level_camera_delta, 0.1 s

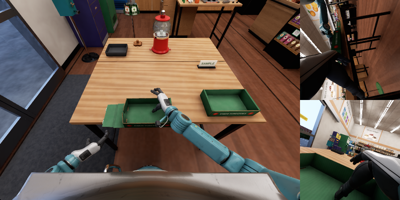R 19 515 370, -49 74 47, -3 -55 84, 96, tips 15 -11 123, 21 106 124, 4 107 125. L -284 599 191, -12 51 85, -94 21 -26, 96, tips 15 9 124, 21 -102 125, 4 -102 125. Base. Head 0 54. Camera 1423, 0 81 59, 100 0 0

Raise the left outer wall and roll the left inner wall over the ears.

R500510499502500499500t494489495i500500500m500500500 L499503526499500500499t500500500i500500500m500501500 B500500500
